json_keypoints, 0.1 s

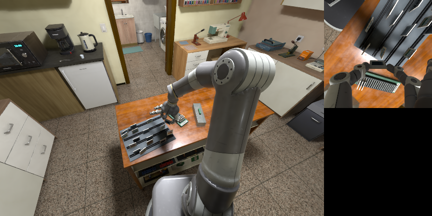R 555 71 133, 5 10 -99, 54 83 12, 45, tips 0 -35 177, 30 126 156, 0 34 178, -30 126 156. Camera 20 151 832, 68 -5 -73, -7 -100 0
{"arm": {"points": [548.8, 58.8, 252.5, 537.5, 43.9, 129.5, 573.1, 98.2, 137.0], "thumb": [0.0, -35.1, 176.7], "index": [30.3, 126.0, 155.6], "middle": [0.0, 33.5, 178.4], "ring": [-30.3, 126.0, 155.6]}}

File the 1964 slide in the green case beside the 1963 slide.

{"arm": {"points": [559.5, 45.6, 252.4, 549.7, 38.3, 130.4, 588.7, 70.2, 135.9], "thumb": [0.0, -28.9, 175.7], "index": [30.3, 125.6, 156.0], "middle": [0.0, 22.1, 176.1], "ring": [-30.3, 125.6, 156.0]}}
